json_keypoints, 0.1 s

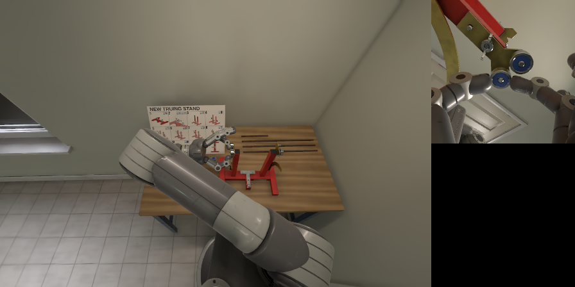R 420 199 302, 20 -98 0, 67 14 73, 22, tips 0 -27 159, 30 94 176, 0 19 161, -30 95 176. Base. Camera 9 172 982, 54 12 -83, 22 -98 0
{"arm": {"points": [395.1, 316.5, 301.3, 405.4, 196.0, 286.2, 433.8, 202.0, 316.8], "thumb": [0.0, -26.7, 158.7], "index": [30.3, 94.1, 176.0], "middle": [0.0, 18.9, 160.9], "ring": [-30.3, 94.6, 176.1]}, "base": [0.0, 0.0, 0.000]}

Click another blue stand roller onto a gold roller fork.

{"arm": {"points": [394.2, 319.3, 301.2, 401.0, 198.1, 282.4, 436.2, 205.5, 320.3], "thumb": [0.0, -31.4, 158.7], "index": [30.3, 100.7, 172.9], "middle": [0.0, 25.6, 160.9], "ring": [-30.3, 100.7, 173.0]}}
